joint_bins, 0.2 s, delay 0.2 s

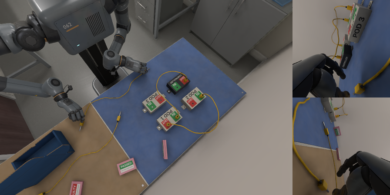R joints 17 108 -86 139 -59 -59 98, 375 -319 58, 56 -43 -71, 79 52 31, 16, tips 17 24 123, 25 69 125, 6 44 75, -13 40 66. L joints -19 13 -54 121 -76 -101 42, 335 175 56, 6 70 -71, -91 -25 -32, 16, tips 16 -24 123, 26 -69 125, 6 -44 75, -13 -40 66. Torso joints 623. Base. Camera 714 -88 800, -27 20 -94, 61 80 -1

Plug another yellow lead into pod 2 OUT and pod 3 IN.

127 120 128 122 129 126 126 44 128 128 128 128 128 128 128 128 128 128 128 128 125 129 129 124 128 133 133 42 128 128 128 128 128 128 128 128 128 128 128 128 128 128 128 128
